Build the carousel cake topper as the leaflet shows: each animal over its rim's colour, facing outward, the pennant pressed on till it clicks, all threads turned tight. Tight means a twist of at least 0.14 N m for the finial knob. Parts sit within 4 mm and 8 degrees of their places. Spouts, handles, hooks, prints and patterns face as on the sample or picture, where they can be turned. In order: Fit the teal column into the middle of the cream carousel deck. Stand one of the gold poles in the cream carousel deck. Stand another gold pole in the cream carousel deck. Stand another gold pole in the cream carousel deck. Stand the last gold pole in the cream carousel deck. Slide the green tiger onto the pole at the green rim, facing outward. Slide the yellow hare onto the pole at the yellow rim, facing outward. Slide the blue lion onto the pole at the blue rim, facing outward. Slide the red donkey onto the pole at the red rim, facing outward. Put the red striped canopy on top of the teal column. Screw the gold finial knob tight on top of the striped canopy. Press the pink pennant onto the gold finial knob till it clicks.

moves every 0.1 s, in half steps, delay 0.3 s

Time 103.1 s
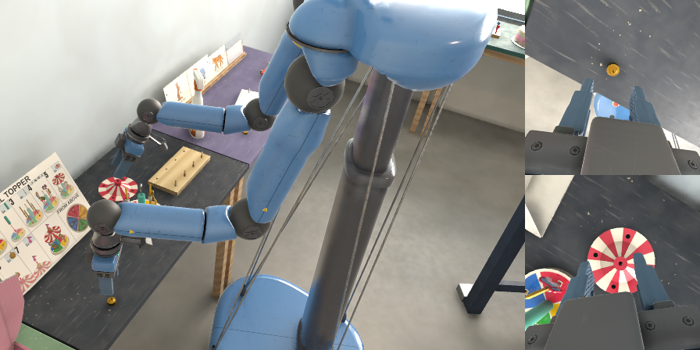C539 R418768571456589489475500597050e524708578 L436767461498600503501497600046e517709468

hold
hold
R491514501
R483528500498502499500
R485534501
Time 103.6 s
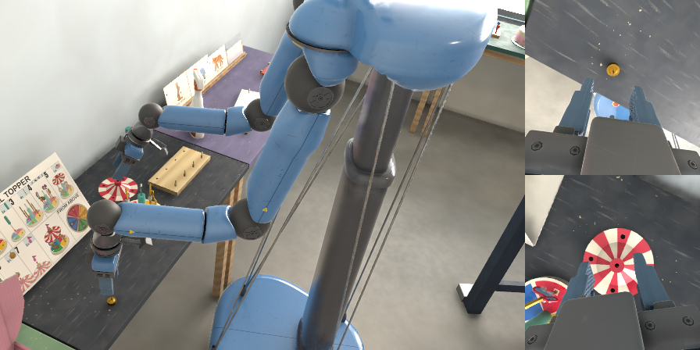C539 R418770571454588491479500598050e524708578 L436767461498600503501497600046e517709468

R493534502
R497526501
R500518500500500500460
hold
R503504499
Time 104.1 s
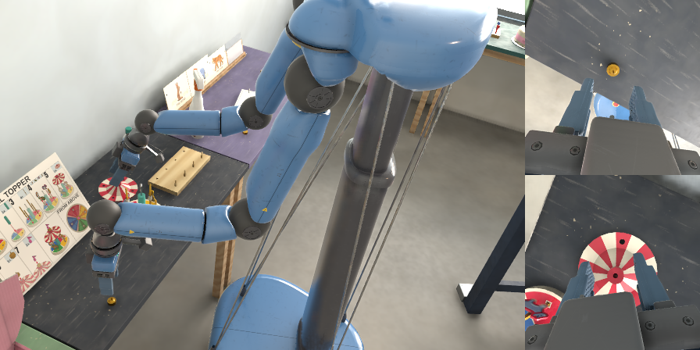C539 R415777572455589490480501598050e519707578 L436767461498600503501497600046e517709468

hold
R500500500
hold
hold
hold
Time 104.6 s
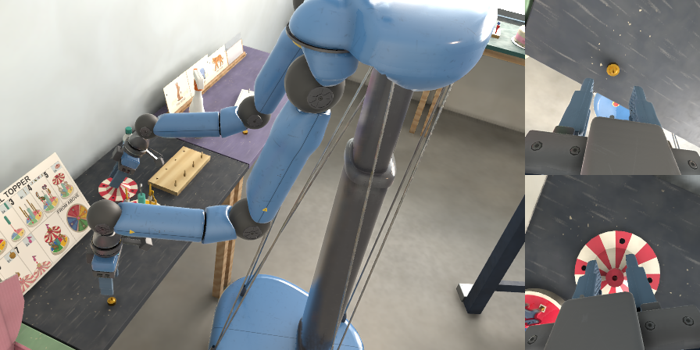C539 R415779572455589490480501598020e519707578 L436767461498600503501497600046e517709468

hold
R500488500 L500514500498494499500
R500472500 L501530498496490499500
R503448499500504500500 L501534498496488499500
R503426497500508500500 L502530501497488497500
R507412492500510500500 L502518501
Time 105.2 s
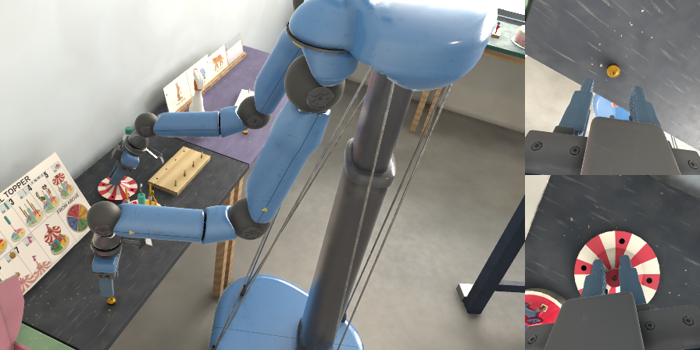C539 R415777572455589490480501598020e520707578 L436770461499600501497499600046e516709468

R512408485500510500500
R521410476500512500500
R527416465501512498500
R538430452501510498500
R546442440500510500500
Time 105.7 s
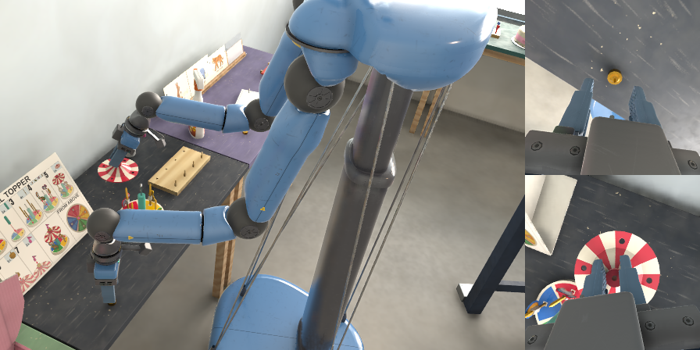C539 R418753568454588495490501599020e525708576 L436775461500600500492500600046e516709468

R551458431498512499500
R555476428498512499500
R554494430500510500500
R550510437500508500500
R532518458498506499500
